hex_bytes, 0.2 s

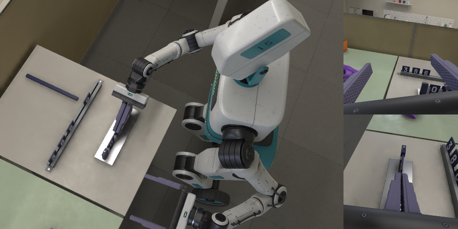R -55 1502 502, -33 60 -73, -91 0 42, 3. L 38 1335 216, -94 7 34, 30 -28 91, 128. Base. Camera 1585, 10 93 35, 99 -10 0

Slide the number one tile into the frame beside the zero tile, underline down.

7EF80080B800800800FFF800800800800800800000800800800
